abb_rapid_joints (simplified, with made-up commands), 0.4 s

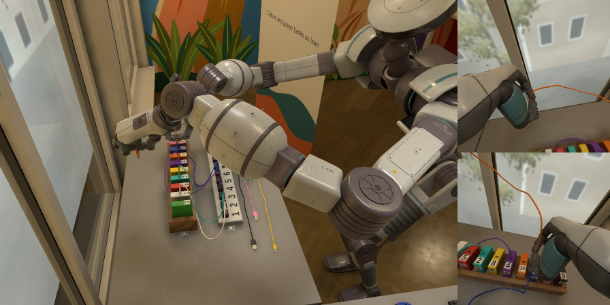R joints 90 38 -51 105 41 -76 68, 842 -88 144, 12 34 -93, 99 -16 7, 0, tips 24 47 133, 28 67 136, 9 55 78. L joints 119 41 -73 85 65 -66 61, 945 151 293, 11 -35 -93, -99 -16 -6, 0, tips 24 -46 134, 28 -68 136, 9 -56 79. Torso joints 371. Base. Camera 811 942 880, -12 -78 -61, -99 15 0
T_ROB_R: MoveAbsJ [89.6,37.7,-51.2,104.9,40.9,-76.0,67.9], v10, fine, tool0;
T_ROB_R: g_MoveTo 0.0;
T_ROB_R: Set_thumb [23.6,46.8,133.2];
T_ROB_R: Set_index [27.8,67.1,136.1];
T_ROB_R: Set_middle [8.9,55.3,78.5];
T_ROB_L: MoveAbsJ [119.5,40.5,-72.7,84.8,65.0,-66.1,61.3], v10, fine, tool0;
T_ROB_L: g_MoveTo 0.0;
T_ROB_L: Set_thumb [24.3,-46.1,133.6];
T_ROB_L: Set_index [27.7,-68.1,135.7];
T_ROB_L: Set_middle [8.9,-55.5,78.7];
Set_torso [370.8];
Set_base [0.0,0.0,0.0];

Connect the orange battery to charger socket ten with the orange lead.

T_ROB_R: MoveAbsJ [89.4,35.7,-51.9,104.5,39.1,-76.5,69.0], v60, fine, tool0;
T_ROB_R: Set_thumb [27.6,70.5,118.9];
T_ROB_R: Set_index [32.5,44.5,119.9];
T_ROB_R: Set_middle [8.9,55.4,78.4];
T_ROB_L: g_MoveTo 0.6;
T_ROB_L: Set_thumb [28.1,-68.7,119.8];
T_ROB_L: Set_index [32.6,-45.2,117.8];
Set_base [0.0,-0.1,0.0];
